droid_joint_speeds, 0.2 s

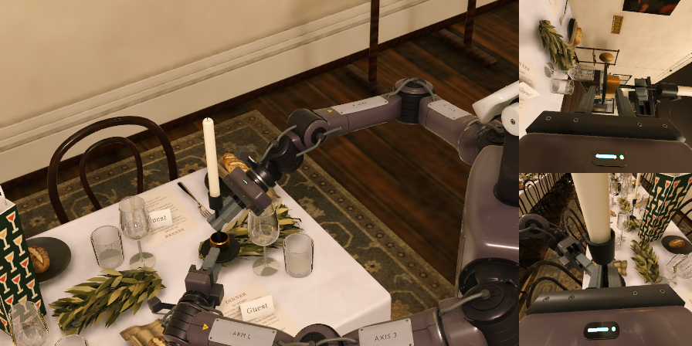R joints 80 51 -76 99 -37 -5 -93, 653 -73 324, 61 61 -50, 71 -71 0, 8. L joints 69 13 -68 32 -54 63 -67, 650 -34 247, -2 -100 0, 0 0 100, 37. Torso joints 712. Camera 167 1228 1540, 22 -75 -62, -97 -24 -5

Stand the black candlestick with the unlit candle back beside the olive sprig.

[0.00, 0.01, 0.00, -0.01, 0.01, -0.08, 0.01, 1.00, 0.03, 0.17, -0.12, 0.04, -0.02, 0.18, 0.00, 0.60, 0.000]
